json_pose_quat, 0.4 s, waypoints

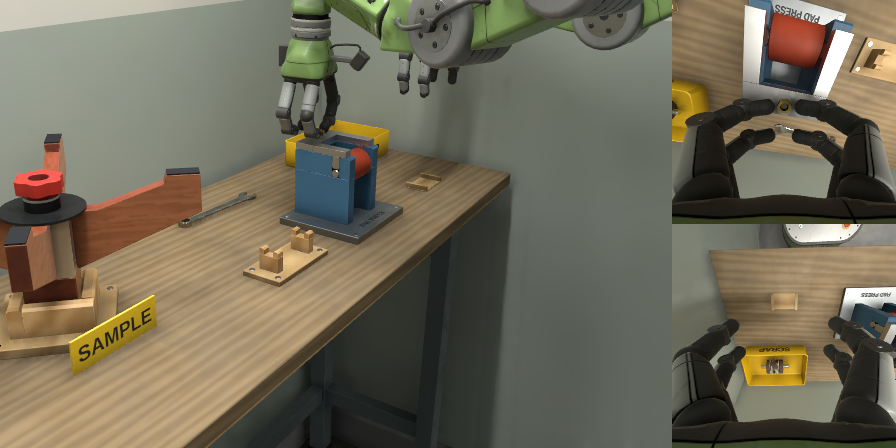R 441 -233 186, 0 0 -100, 1 100 0, 99, tips 19 -58 146, 18 58 147, -18 57 147, -18 -57 147. L 542 -10 127, 0 0 -100, -16 99 0, 19, tips 19 18 131, 18 -17 131, -18 -17 131, -18 17 130. Base. Camera -32 922 447, 45 -80 -39, -87 -50 3
{"right": {"position": [0.441, -0.233, 0.186], "rotation": [0.001, -0.007, -1.000, 0.000], "gripper": 0.099, "thumb": [0.019, -0.058, 0.146], "index": [0.018, 0.058, 0.147], "middle": [-0.018, 0.057, 0.147], "ring": [-0.018, -0.057, 0.147]}, "left": {"position": [0.542, -0.010, 0.127], "rotation": [0.002, -0.081, 0.997, -0.001], "gripper": 0.019, "thumb": [0.019, 0.018, 0.131], "index": [0.018, -0.017, 0.131], "middle": [-0.018, -0.017, 0.131], "ring": [-0.018, 0.017, 0.130]}, "base": [0.000, 0.000, 0.000]}

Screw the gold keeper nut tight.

{"right": {"rotation": [0.001, -0.007, -1.000, 0.001], "index": [0.018, 0.057, 0.147]}, "left": {"position": [0.532, 0.003, 0.127], "rotation": [0.001, -0.518, 0.856, 0.000], "thumb": [0.019, 0.017, 0.131], "ring": [-0.018, 0.017, 0.131]}}
